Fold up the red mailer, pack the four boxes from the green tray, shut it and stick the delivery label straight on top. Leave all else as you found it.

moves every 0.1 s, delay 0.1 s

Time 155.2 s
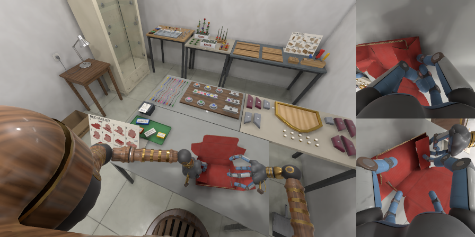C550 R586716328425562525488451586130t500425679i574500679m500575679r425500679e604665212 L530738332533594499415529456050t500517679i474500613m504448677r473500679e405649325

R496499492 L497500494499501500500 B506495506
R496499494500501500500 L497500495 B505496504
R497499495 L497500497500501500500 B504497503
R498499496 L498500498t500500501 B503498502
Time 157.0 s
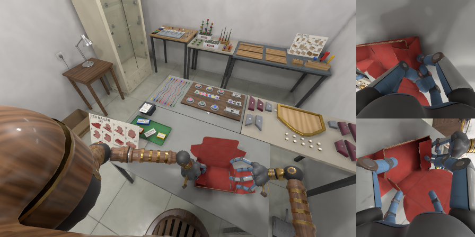C550 R591717326423561516475447581127t500426679i573500679m500573679r427500679e610663217 L529738330533594498414529458050t500518679i474500613m503447677r473500679e404648326

R517515503504491499500t500509499i487500499m500487499r513500499
R512522500502496499500t500501500i501500500m499500500r501500500 Lt500499500
R500521499i504500500m500504500r497500500
R489516500 Lt500498499
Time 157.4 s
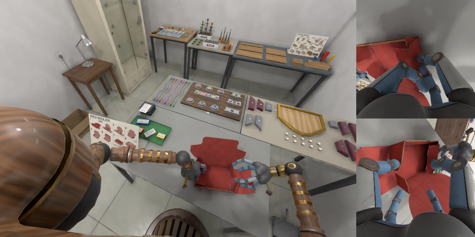C550 R596726326421561511467444576120t500429679i569500679m500569679r431500679e615660223 L528738329533594498414529458050t500517679i474500613m503447677r473500679e403648325

R484509501
R485503501
R486500501
R487499501
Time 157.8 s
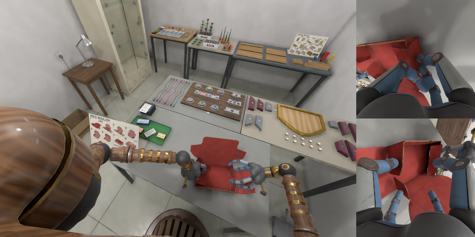C550 R589728327422561511467444576124t500428679i572500679m500572679r428500679e611662223 L529738329533594498414529458050t500517679i474500613m503447677r473500679e404648325

R495496500
R505492498
R507485498e509496498
R502479499e508496497
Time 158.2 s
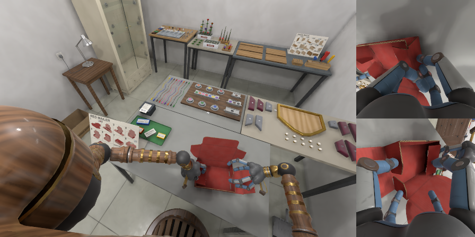C550 R590725327422562511467444576124t500428679i572500679m500572679r428500679e612662222 L529738329533594498414529458050t500517679i474500613m503447677r473500679e404648325

R496481499501500505500
R493486500502500510500
R492492501502500513500
R491497500501500512500
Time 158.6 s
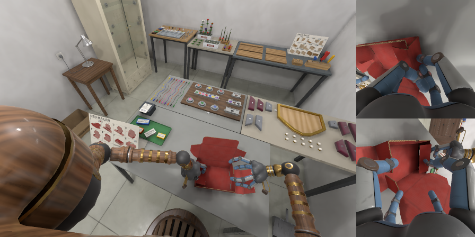C550 R588718328415551513474439575124t500428679i572500679m500572679r428500679e611662223 L529738329533594498414529458050t500517679i474500613m503447677r473500679e404648326

R493499500501500509500
R496499500501500505500
R498499499
hold
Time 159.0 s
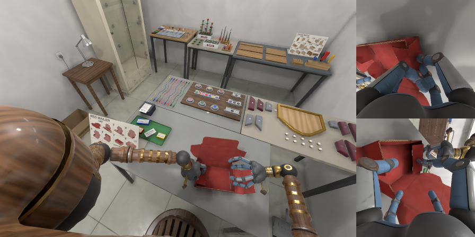C550 R586718328411544513480436574124t500428679i572500679m500572679r428500679e610663224 L529738329533594498414529458050t500517679i474500613m503447677r473500679e404648325

R499499499500500500500
R499499499
R499500499t500502500i498500500m500498500r502500500
R500503499t500508500i492500500m500492500r508500500
R500507500t500512500i488500500m500488500r512500500
R499508500500500498500t500512500i488500500m500488500r512500500
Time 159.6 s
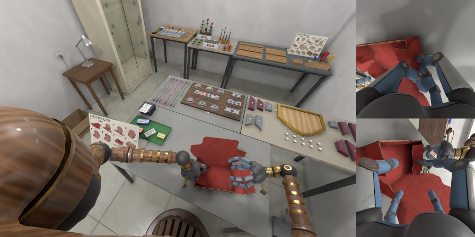C550 R586719328411543513480436574115t500433679i567500679m500568679r433500679e610663225 L529738329533594498414529458050t500517679i474500613m503447677r473500679e404648325

R498507499t500512500i488500500m500488500r512500500
R498506498500500497500t500511500i488500500m500488500r512500500
R499505498500500497500t500506499i491500499m500491499r509500499
R499505499499500497500t500502500i499500500m500499500r501500500
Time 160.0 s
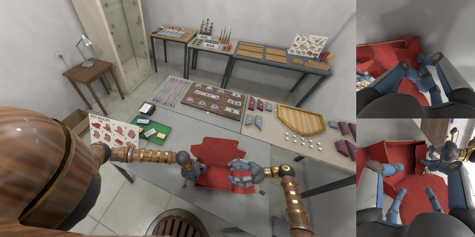C550 R585722328412546513478437574088t500447679i554500679m500555679r446500679e609663225 L529738329533594498414529458050t500517679i474500613m503447677r473500679e404648325

R499504499t500501500i499500500m500499500r501500500
R499504499500500498500t500510498i487500497m500487497r511499497
R499505499500500497500t500517494i476500492m500476492r520498493
R499505498499500497500t500498501i501500501m500501501r496497502
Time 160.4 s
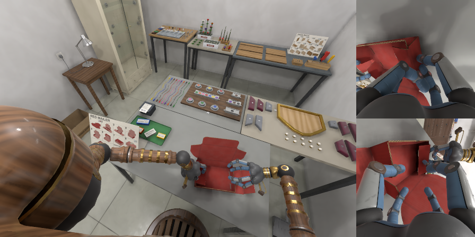C550 R585725328414550513475438575070t500455678i544500677m500545677r457502676e609663225 L529738329533594498414529458050t500517679i474500613m503447677r473500679e404648326

R498504498499500498500r488498504
R498504499499500498500t500490503r485499505
R499505499499500497500t500493501r486499503
R499507498500500497500t500492502r485498504
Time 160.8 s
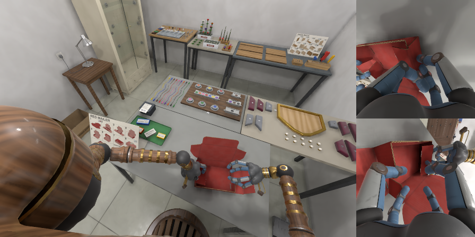C550 R586726328416553512473440575072t500457677i548500679m500549679r460502676e609663224 L529738330533594498414529458050t500517679i474500613m503447677r473500679e404648326

R499508498500500498500t500490502r482497504e502499499 Lt500501500
R498508499499500498500t500488503r480496504 Lt500502501
R499508499t500486504r478495505
R499509498501501500500t500484504r475495505 Lt500501500
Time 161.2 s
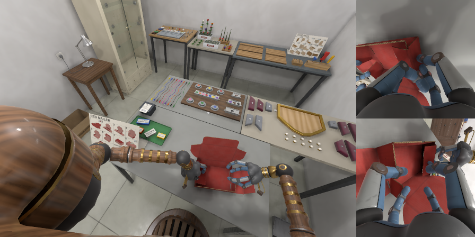C550 R586727328419557511470442575072t500458676i549500679m500549679r461503676e610663224 L529738330533594498414529458051t500518679i474500613m503447677r473500679e405648326

Rt500482505r473494506 Lt500499500
R498509498501500502500t500480505r471494506
Rt500479505r469493506
R500500500500500500500t500477505r467493505
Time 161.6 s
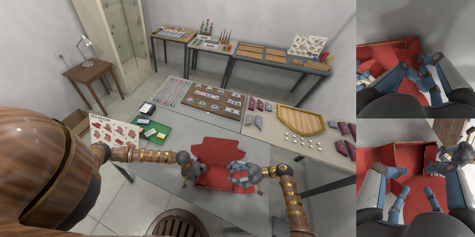C550 R586727328419558512469441575072t500458677i549500679m500549679r460502677e610663223 L529738330533594498414529458050t500517679i474500613m503447677r473500679e405648326

Rt500476505r465493505
Rt500482502r468496503
Rt500489501r469496503
Rt500494501r469496503 Lt500500499
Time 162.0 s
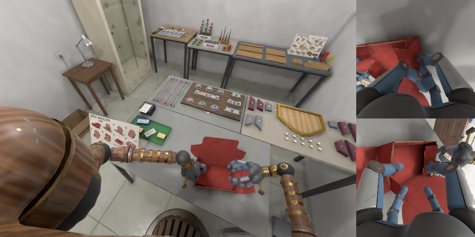C550 R587725328421560512468442575090t500440681i549500679m500549679r453499679e610663222 L529738330533594498414529458050t500517679i474500613m503447677r473500679e404648326

Rt500502499i497500499m500497499r488499502
Rt500514496i489500496m500488496r506500498 Lt500500499
Rt500520494i480500493m500480493r517500494
Rt500518495i482500494m500481494r517499494
